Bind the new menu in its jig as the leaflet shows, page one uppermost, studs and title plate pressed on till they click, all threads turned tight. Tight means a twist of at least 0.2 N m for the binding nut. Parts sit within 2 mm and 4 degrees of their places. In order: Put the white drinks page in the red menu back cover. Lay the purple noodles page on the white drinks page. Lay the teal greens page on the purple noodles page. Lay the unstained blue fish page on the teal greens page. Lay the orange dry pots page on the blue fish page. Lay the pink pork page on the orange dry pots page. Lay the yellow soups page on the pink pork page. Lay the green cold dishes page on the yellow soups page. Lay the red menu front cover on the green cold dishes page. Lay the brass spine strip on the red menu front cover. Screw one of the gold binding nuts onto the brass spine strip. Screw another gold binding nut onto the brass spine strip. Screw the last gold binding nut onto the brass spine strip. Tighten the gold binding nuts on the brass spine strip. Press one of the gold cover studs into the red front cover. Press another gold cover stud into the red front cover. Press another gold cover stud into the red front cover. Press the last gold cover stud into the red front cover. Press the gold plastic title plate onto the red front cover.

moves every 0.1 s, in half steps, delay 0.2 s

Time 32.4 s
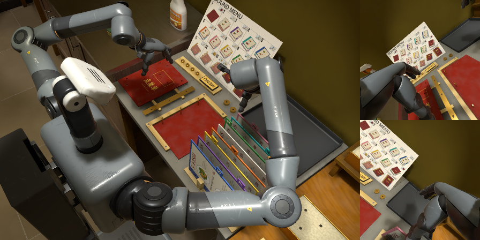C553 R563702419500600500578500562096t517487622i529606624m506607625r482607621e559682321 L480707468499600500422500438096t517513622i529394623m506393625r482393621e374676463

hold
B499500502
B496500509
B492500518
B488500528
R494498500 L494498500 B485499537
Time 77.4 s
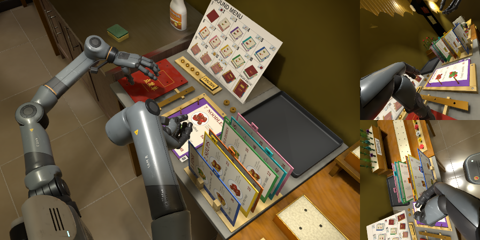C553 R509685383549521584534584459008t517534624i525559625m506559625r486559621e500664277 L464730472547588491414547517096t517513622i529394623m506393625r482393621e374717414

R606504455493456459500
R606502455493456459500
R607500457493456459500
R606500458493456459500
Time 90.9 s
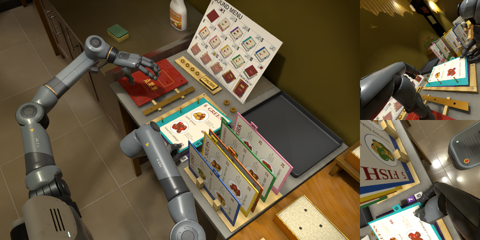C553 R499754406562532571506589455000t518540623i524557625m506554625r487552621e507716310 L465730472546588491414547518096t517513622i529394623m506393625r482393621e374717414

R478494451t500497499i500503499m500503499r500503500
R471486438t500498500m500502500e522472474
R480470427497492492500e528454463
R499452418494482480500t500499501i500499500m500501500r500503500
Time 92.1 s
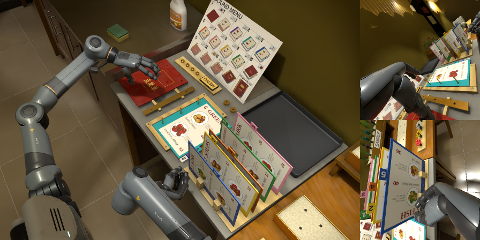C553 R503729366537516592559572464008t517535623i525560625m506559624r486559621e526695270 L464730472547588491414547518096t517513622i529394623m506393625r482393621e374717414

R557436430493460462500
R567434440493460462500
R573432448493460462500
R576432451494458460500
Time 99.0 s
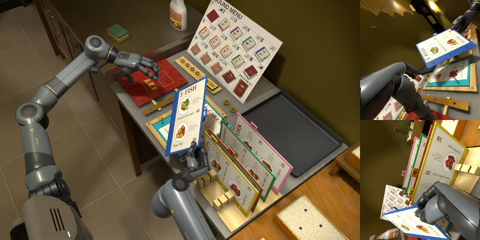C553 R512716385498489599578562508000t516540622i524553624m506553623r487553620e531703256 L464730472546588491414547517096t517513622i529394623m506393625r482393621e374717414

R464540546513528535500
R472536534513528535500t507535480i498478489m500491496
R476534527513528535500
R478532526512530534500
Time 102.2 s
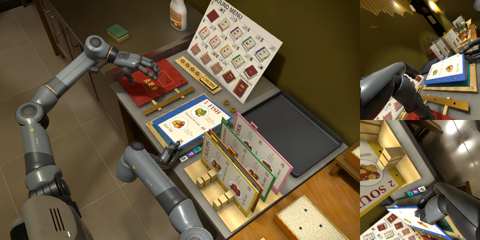C553 R498748405563489577519598498000t516540623i524553624m506553623r487553620e512712304 L464730472546588491414547518096t517513622i529394623m506393625r482393621e374717414

R500504500489502506500
R500504500487502507500
R500506500486504509500
R500506500482506510500
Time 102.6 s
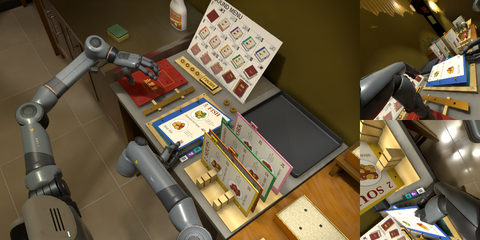C553 R498750405564499577515598488000t516540623i524553624m506553623r487553620e512712305 L464730472547588491414547518096t517513622i529394623m506393625r482393621e374717414

R500506500480506511500
R499506501482504513500
R500508500483504511500
R501506501483506511500i498477487
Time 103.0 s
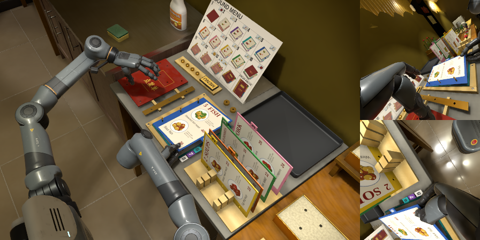C553 R498752405566515573506597475000t517541622i524554625m506553624r487553620e510713307 L464730472547588491414547518096t517513622i529394623m506393625r482393621e374717414

R500504503486504509500
R500504500490502507500
hold
hold
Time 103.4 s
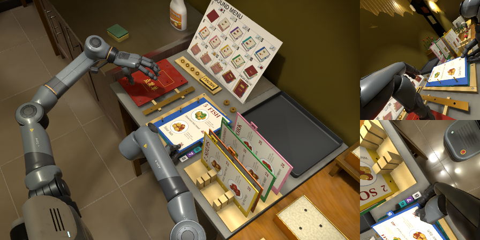C553 R498754405567528569498593464000t517541622i524555625m506554624r487553620e507714310 L464729472547588491414547518096t517513622i529394623m506393625r482393621e374717414

hold
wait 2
Rt503518492i499487494m500496498r500499500
R500502500499502501500t500501500i500499500m500499500r500499500
Rt500499500i500501500m500501500r500501500
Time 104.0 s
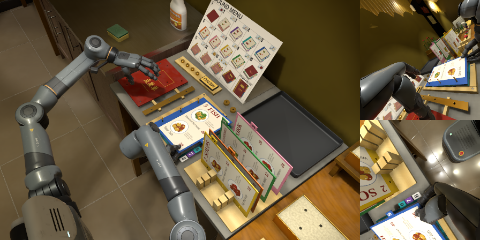C553 R498754405566529569497593463000t517541622i524555625m506553624r487553620e507714310 L464729472547588491414547518096t517513622i529394623m506393625r482393621e374717414

R500500497499500499500t500499500i500501500m500502500r500502500
R493500482t500499500i500502500m500503500r500503500
R483500463t500499500i500502500m500504500r500504500
R475492445t500498499i500502499m500504500r500502500
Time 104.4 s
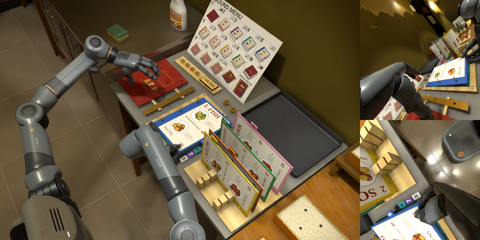C553 R498754405567530568497593462001t517538623i524557625m506554624r487554620e507714310 L464729472547588491414547518096t517513622i529394623m506393625r482393621e374717414

R475478434500498497500t500499499m500502500
R499458432497488489500t500499500r500501500
R529438436494478477500t500498501
R552430442493470468500m500501500r500502501
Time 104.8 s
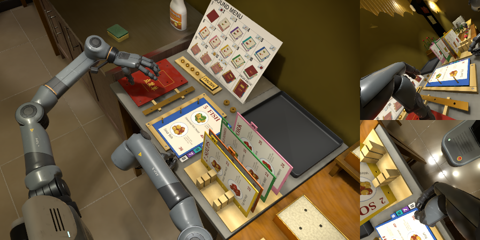C553 R493751392566529570500592462005t517537622i525560624m506558624r487557620e511713306 L464729472547588491414547518096t517513622i529394623m506393625r482393621e374717414

R566428447490464462500m500501501
R572426450490462459500
R570428451491462460500r500501500
R570428451491462460500
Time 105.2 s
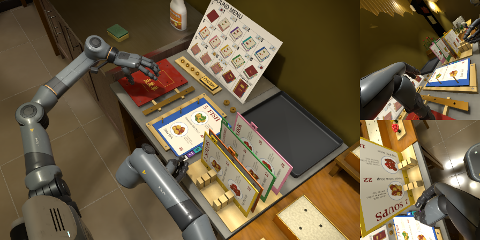C553 R505736381553518583532586461008t517535623i525560624m506559624r486559621e521703289 L464729472547588491414547518096t517513622i529394623m506393625r482393621e374717414

R572426450491462460500
R572428450491462460500
R573430451491460460500
R576434451491458460500
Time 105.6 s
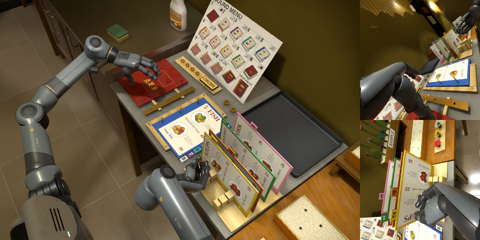C553 R518722372534512593562572468008t517535623i525560624m506559625r486560621e528696263 L464730472547588491414547518096t517513622i529394623m506393625r482393621e374717414

R579438448491458458500
R580440447490456456500
R579442448490456456500
R570448454493460462500
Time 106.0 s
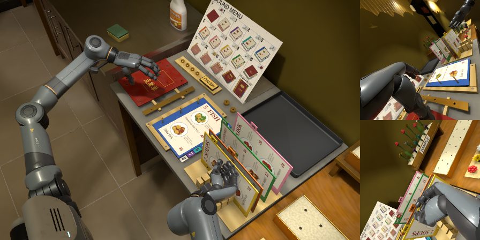C553 R535706360504513599590543490008t517535623i525560624m506559625r486560621e525697234 L464729472547588491414547518096t517513622i529394623m506393625r482393621e374717414

R562454460494466466500
R558460464494470469500
R556464466495470470500
R556468466495470470500e511544494
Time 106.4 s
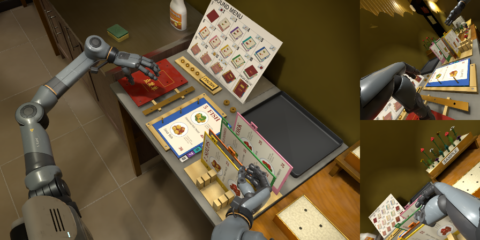C553 R549696350481522596597517515008t517535623i525560624m506559625r486560621e519700217 L464729472547588491414547518096t517513622i529394623m506393625r482393621e374717414

R553476466495470470500e523560508
R546518470496474476500
R537566477497480483500
R524596487500490492500
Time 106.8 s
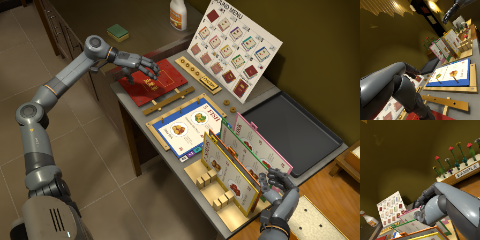C553 R560690343467532589594498535008t517535623i525560624m506559625r486560621e520709215 L464729472547588491414547518096t517513622i529394623m506393625r482393621e374717414

R513602493
R506584497500498500500
R503560497
R501532499
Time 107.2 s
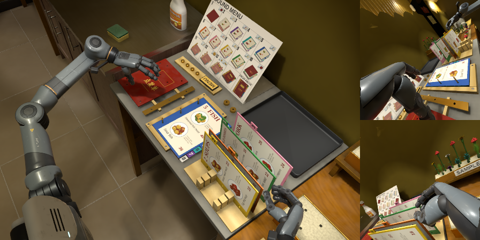C553 R564710339463534587591493541008t517535623i525560624m506559625r486560621e521721213 L465729472546588491414547518096t517513622i529394623m506393625r482393621e374717414

R500510500
hold
hold
hold
R494506514
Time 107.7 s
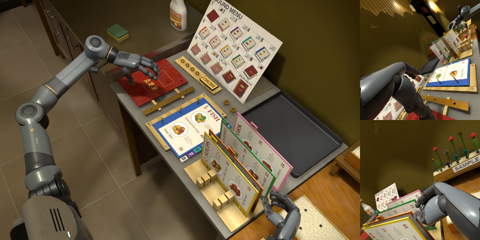C553 R564716339463534586591493542008t517535623i525560624m506559625r486560621e520725212 L464729472547588491414547518096t517513622i529394623m506393625r482393621e374717414

R488514527
R485516533
R485514533
R485510530497500503500
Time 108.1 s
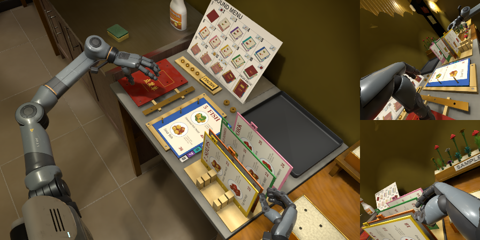C553 R563718343463534586591493542008t517535623i525560624m506559625r486560621e521726213 L465729472546588491414547518096t517513622i529394623m506393625r482393621e374717414

R490508524496500504500
R496506516
R499502504499502501500t500499501
R499500501
